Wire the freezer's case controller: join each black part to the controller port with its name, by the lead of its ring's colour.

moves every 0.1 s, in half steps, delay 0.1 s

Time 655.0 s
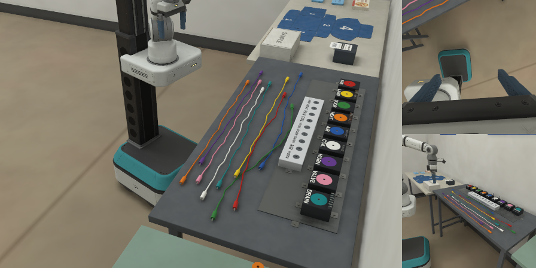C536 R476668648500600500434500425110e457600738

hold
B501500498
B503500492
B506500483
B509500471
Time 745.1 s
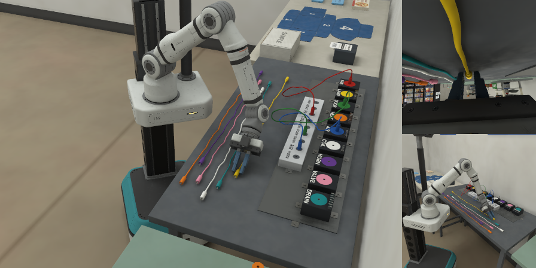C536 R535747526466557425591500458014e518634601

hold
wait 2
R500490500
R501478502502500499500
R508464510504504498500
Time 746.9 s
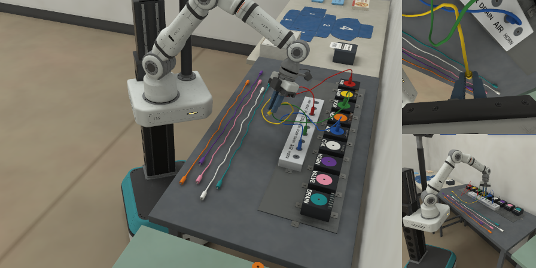C536 R570709572471595488536499407012e512620620

R592500614509558454500
R591502612504558452500
R590502610499556453500
R587500610496556455500
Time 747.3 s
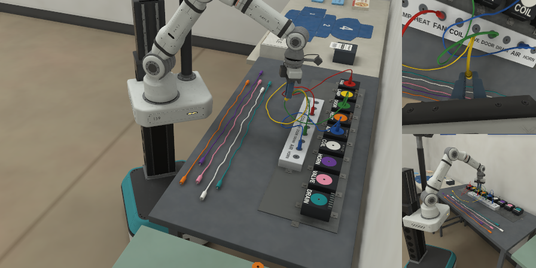C536 R590709596502600498495498400012e509616628

R586500608492554456500
R584498600489550458500
R579498594486548462500
R573502588484544466500
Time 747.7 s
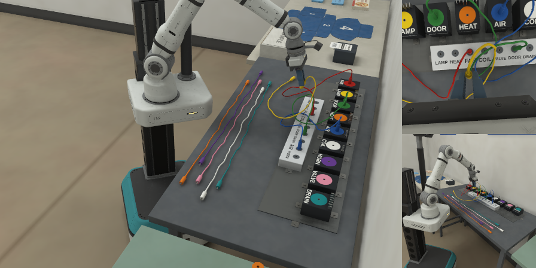C536 R608708618530594485458499409012e508613639

R570510578484540470500
R561528558485532476500
R551544538489524483500
R537560518492516489500
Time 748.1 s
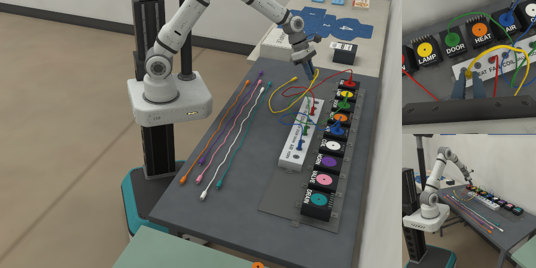C536 R621712632541584465435500424012e515617650

R527568503494510494500
R519564494
R513550491
R507534492
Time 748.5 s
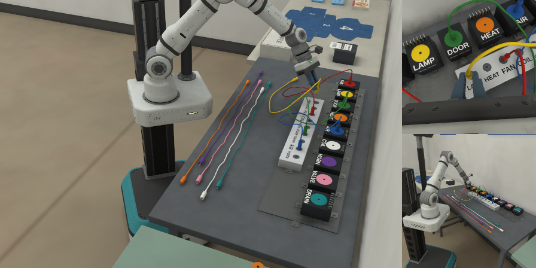C536 R627725633541582460431500428012e526625653

R503520494
hold
R500502500
hold
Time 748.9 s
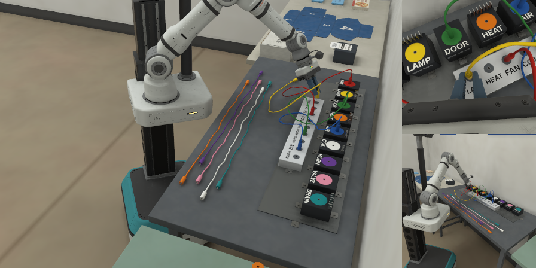C536 R628729632542582460431500428012e529627652

R500500500
hold
hold
R499504498
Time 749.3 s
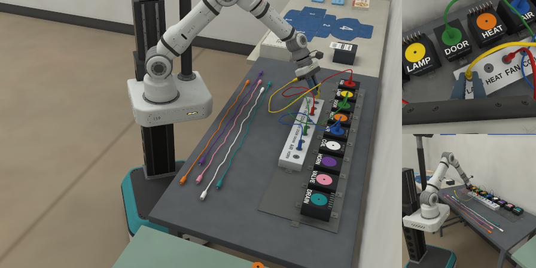C536 R628729632542582460431500428012e529627652

R501510497
R501516497
R499520498
R499520498
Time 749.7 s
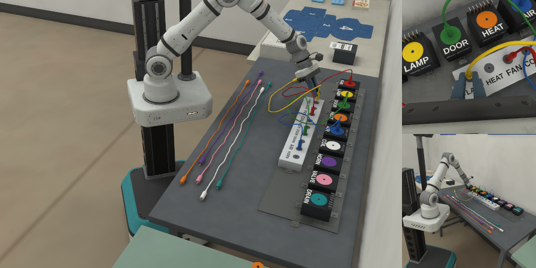C536 R628732632542582460431500428012e530628652

R499520498
R500522500
R500526500
R500526500
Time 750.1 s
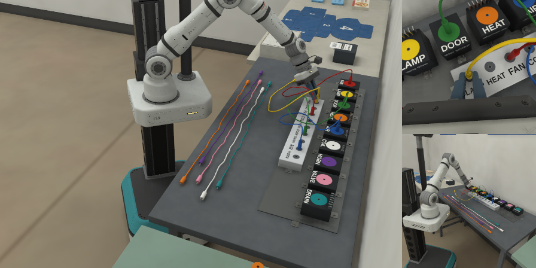C536 R628735632542581460431500428012e531630652

R499526498
hold
hold
R499520498
R499512498
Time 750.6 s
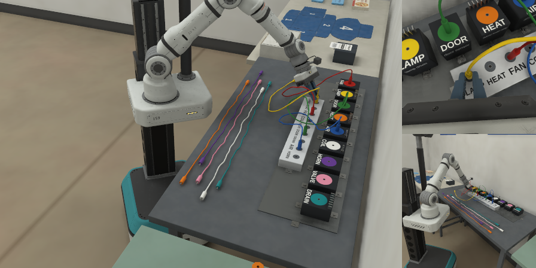C536 R628735632543580459431500428012e532630652

R499504498
R500498500
R500496500
hold
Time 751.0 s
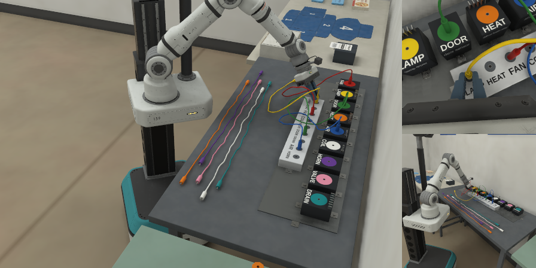C536 R628735632542581460431500428012e531630652

hold
R500496500499500498517
hold
hold
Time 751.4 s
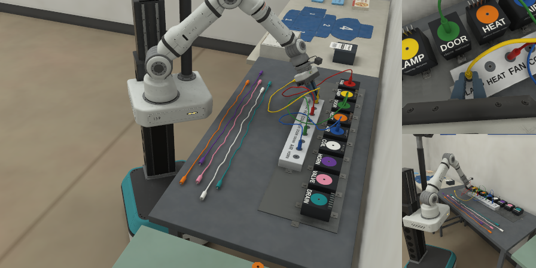C536 R628735632542581460431500428014e531630652

hold
hold
R496496502
R494490506
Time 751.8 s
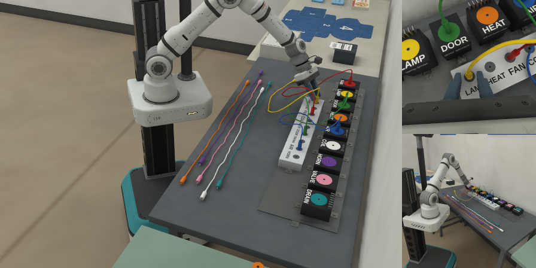C536 R628735632542581460431500428029e531630652

R486472512
R479456520
R471434530501502502500
R464418538
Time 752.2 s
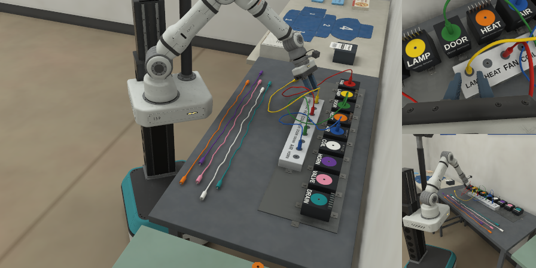C536 R625728635542581459431500428029e527626653

R462414543506508506500
R463418545510516510500
R473434547518526515500
R479450550527536520500
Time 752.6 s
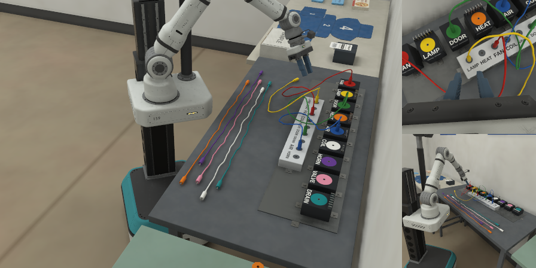C536 R617710644534585461425500434029e516618656

R486470553536544524500
R490484553543550524500
R495492553546554521500
R495494553548556517500
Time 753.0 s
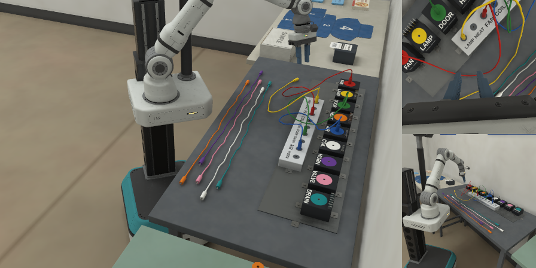C536 R614704656509597479407501463029e519620657

R495496553551556511500
R494496551553554505500
R496498550553554501500
R496502550552556495500
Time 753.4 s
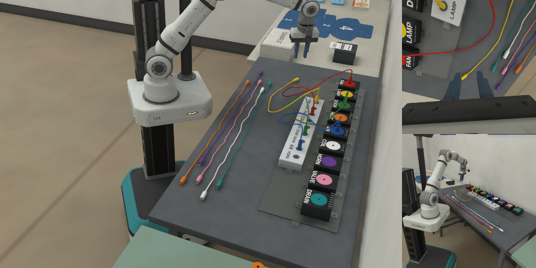C536 R612703667501599515400501502029e523622653

R496514550550556491500
R495524549549554485500
R497538545545550482500
R496550539540548481500
